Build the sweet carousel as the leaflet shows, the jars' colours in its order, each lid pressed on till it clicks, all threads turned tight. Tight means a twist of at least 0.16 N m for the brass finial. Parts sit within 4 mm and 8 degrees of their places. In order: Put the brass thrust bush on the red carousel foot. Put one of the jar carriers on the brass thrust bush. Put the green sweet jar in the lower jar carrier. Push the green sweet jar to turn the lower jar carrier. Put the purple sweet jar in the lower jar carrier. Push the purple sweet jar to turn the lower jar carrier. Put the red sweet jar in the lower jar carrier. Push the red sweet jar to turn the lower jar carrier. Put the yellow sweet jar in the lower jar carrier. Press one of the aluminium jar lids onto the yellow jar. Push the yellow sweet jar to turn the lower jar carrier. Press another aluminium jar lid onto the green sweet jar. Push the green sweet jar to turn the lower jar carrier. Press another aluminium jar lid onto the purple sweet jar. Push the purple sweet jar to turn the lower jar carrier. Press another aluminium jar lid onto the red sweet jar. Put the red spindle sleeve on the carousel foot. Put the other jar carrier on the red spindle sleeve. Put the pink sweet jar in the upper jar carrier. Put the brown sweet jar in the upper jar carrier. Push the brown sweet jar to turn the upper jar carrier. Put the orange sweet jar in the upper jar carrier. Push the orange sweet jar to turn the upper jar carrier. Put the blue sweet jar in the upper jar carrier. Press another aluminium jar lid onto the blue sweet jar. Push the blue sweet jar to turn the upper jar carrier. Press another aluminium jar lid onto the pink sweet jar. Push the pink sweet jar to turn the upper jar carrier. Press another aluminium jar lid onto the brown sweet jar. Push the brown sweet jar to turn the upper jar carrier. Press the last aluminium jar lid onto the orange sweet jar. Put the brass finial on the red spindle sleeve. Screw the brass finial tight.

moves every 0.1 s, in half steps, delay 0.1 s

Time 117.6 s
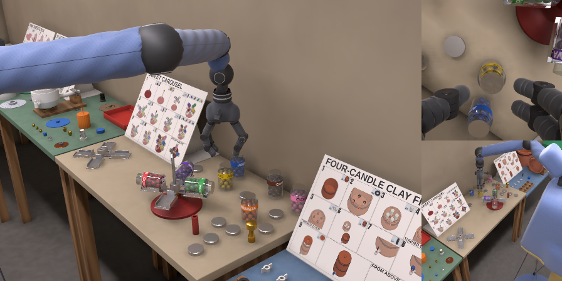C525 R503690647499600502404499529053t500462677i515536678m485537678e465575545

hold
hold
hold
R497500503
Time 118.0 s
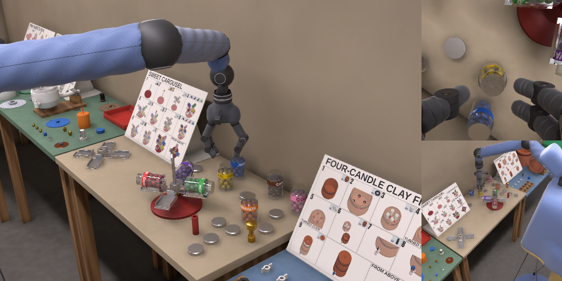C525 R503690647500600501404500529053t500462677i515536678m485537678e464573550

hold
R497500503
hold
hold
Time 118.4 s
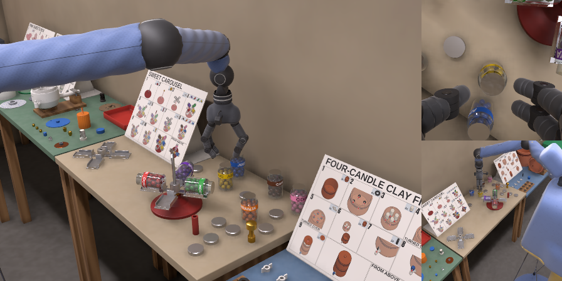C525 R503691647500600501404500529053t500462677i515536678m485537678e464573550

hold
R498510501e499502517
R498522501e497494520
R498532501498500499500e498506521
R498536499e500520515
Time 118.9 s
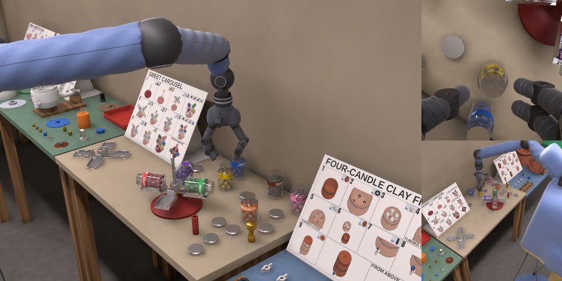C525 R503694647500600500404499529053t500462677i515536678m485537678e464572551

R498538499
R498528499
R496518499
R496510501
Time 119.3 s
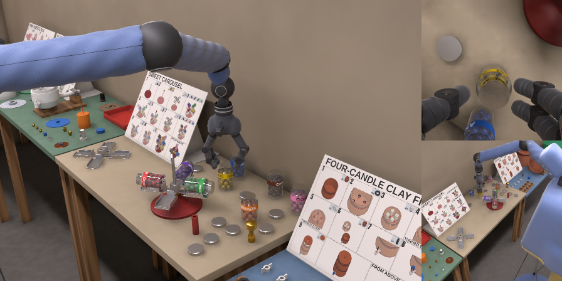C525 R504702647500600499404500529053t500462677i515536678m485537678e464576553

R496502501
hold
Rt500505500i500495500m500496500
Rt500506500m500495500
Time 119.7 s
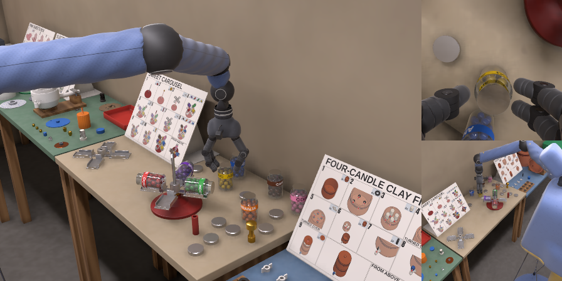C525 R503704647500600499404500529053t500462677i515536678m485537678e464577554

Rt500506500i500495500m500495500
Rt500506500i500495500m500495500
Rt500506500i500495500m500495500
R496498501t500506500i500495500m500495500
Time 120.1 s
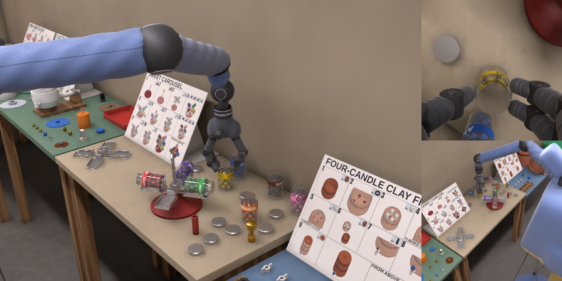C525 R503703647500600499404500529040t500469677i515531678m485531678e464577553

Rt500506500i500495500m500495500
Rt500501500i500499500m500499500
Rt500511496i500492497m500492498
Rt500522491i500483494m500484495
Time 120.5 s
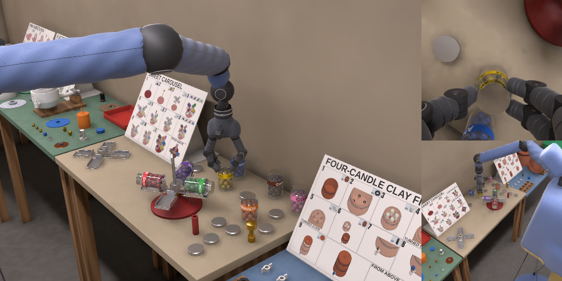C525 R503703647500600500404500529033t500472677i515527679m485528678e464577554

Rt500530486i500477491m500477492
Rt500528487i500476491
Rt500527488i500475491m500476491
Rt500526489m500475491
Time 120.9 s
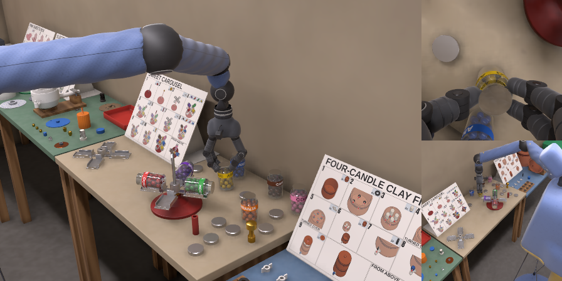C525 R503703647500600500404500529030t500476675i515528679m485528679e464577554

Ri500474490
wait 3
R495486497502500499500
R492470494506498498500
R480444481515498494500
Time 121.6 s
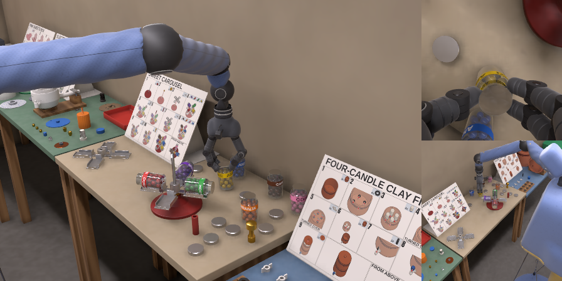C525 R503702647500600501404500529030t500476675i515528679m485528679e464577553

R467422466524498491500e502468374
R457416454529498491500e495464349
R453418454531498493500e486472348
R451424454533498492500
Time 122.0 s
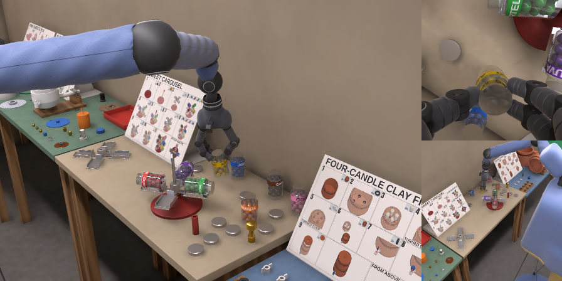C525 R497687640506598518404501528030t500476675i515528679m485528679e464570529

R450424452533498492500
R449426448534498494500t500525490m500475490
R449428446534496494500
R446432443533496492500e441524344
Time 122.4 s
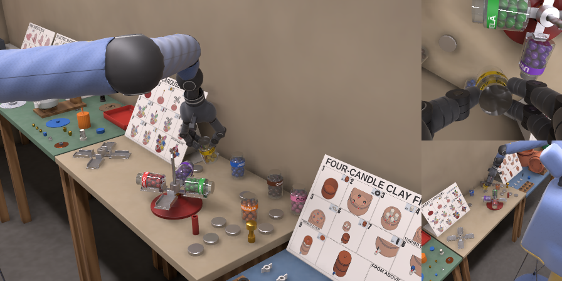C525 R486670628513590543404501526030t500476675i515528679m485528679e456570487

R443438442533498492500e432528349
R442444440534498494500
R442452440534496494500
R441466436534496494500
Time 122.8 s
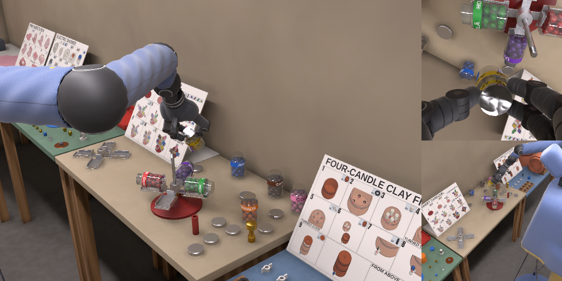C525 R476659618517578560403501526030t500476675i515528679m485528679e445574464

R441478434533496492500
R440502430533496492500
R440526430534496494500
R447554434536496494500
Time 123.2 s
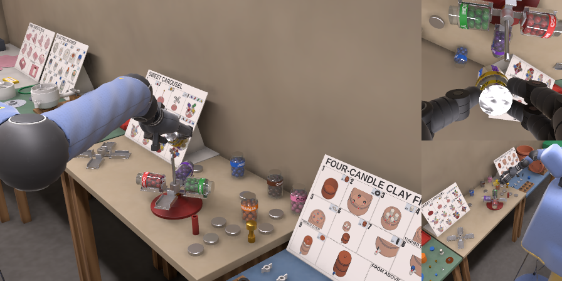C525 R464657604519561577403501524030t500476675i515528679m485528679e424586437

R455578440539498492500
R465596452539498492500
R475604459539498491500
R483604470537498491500t500524491i500474490m500474490
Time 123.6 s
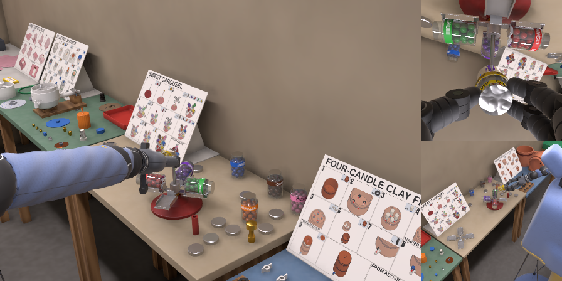C525 R456672593520538590402499522030t500476675i515528679m485528678e407592422

R487604477535498492500e568524553
R489598484531498493500e585536575
R491582492527498492500e584544579
R491564498521498494500e569548571
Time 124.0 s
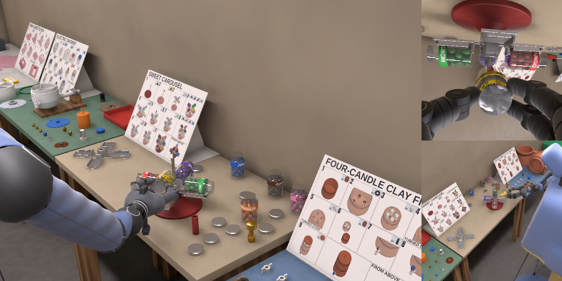C525 R454692589520515597402499520030t500476676i515527679m485528678e418596431

R494532502
R496510501
hold
hold
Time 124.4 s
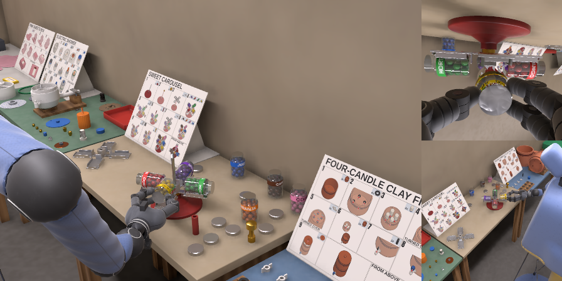C525 R453699589519508598402500519030t500476676i515527679m485528678e426602440

hold
hold
hold
R498496501502500499500
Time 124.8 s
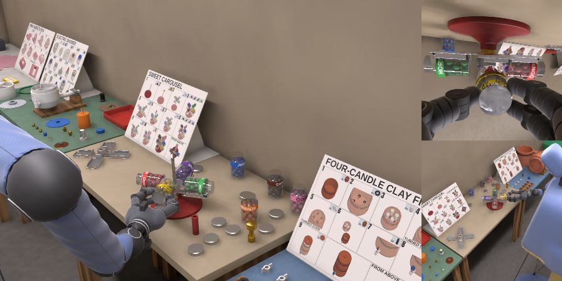C525 R453699589519508598402500519030t500475676i515527679m485528678e427603440

hold
hold
R498500501500502500500
R496508499
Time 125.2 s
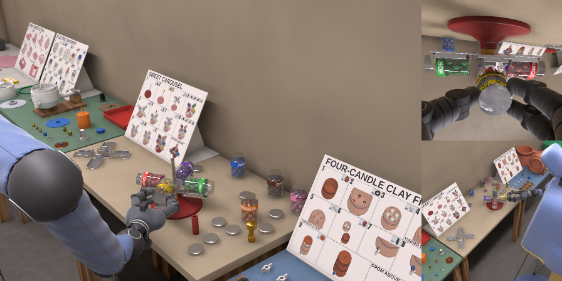C525 R453699589520507598402500520030t500475676i515527679m485528678e427603440

R496514501500504500500e502518506
R497520503e502524508
R497518503e505520509
R497514505500502500500e504516507
